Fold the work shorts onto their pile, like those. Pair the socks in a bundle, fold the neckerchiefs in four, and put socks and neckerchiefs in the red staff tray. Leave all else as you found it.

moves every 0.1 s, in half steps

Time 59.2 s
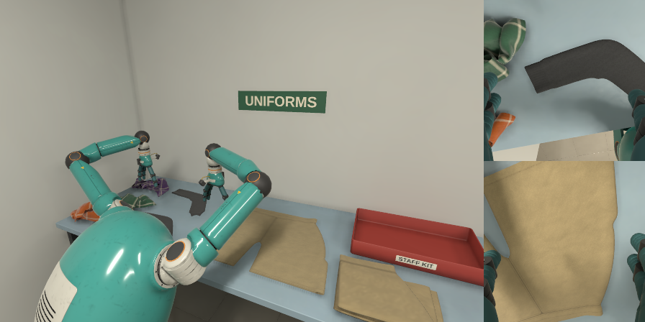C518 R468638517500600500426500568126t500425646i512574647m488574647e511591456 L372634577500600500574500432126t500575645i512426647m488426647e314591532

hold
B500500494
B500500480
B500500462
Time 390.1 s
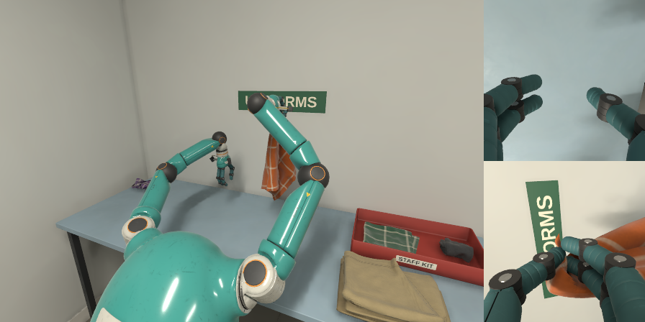C518 R539539527547520586490598482000t500493647i512505648m488504648e552578439 L477635574512598513553483583044t500532645i512470647m488470647e413605527

hold
hold
hold
hold
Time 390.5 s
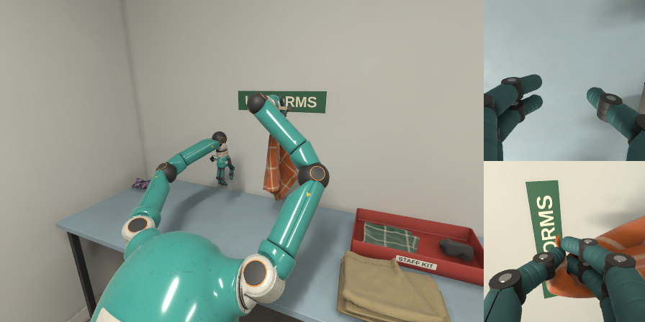C518 R539539527547520586490598482000t500493647i512505648m488504648e552578439 L477635574512598513553483583044t500532645i512470647m488470647e413605527

hold
hold
hold
hold
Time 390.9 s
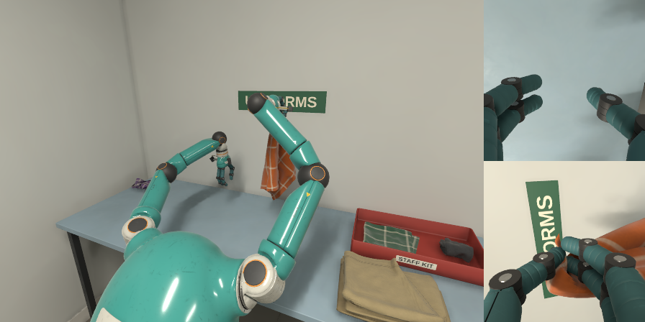C518 R539539527547520586490598482000t500493647i512505648m488504648e552578439 L477635574512598513553483583044t500532645i512470647m488470647e413605527

hold
hold
hold
hold
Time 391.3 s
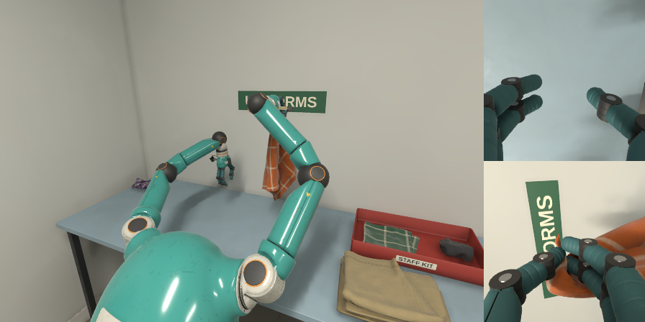C518 R539539527547520586490598482000t500493647i512505648m488504648e552578439 L477635574512598513553483583044t500532645i512470647m488470647e413605527

hold
hold
hold
hold
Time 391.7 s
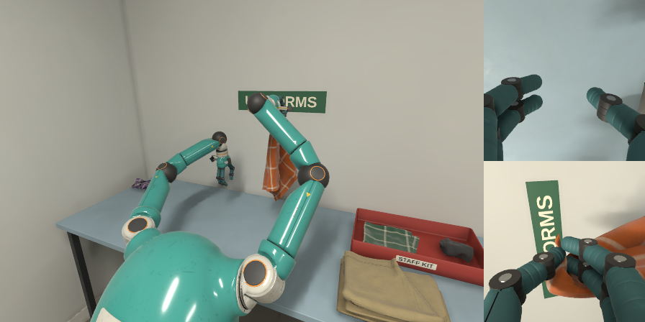C518 R539539527547520586490598482000t500493647i512505648m488504648e552578439 L477635574512598513553483583044t500532645i512470647m488470647e413605527

hold
hold
hold
hold
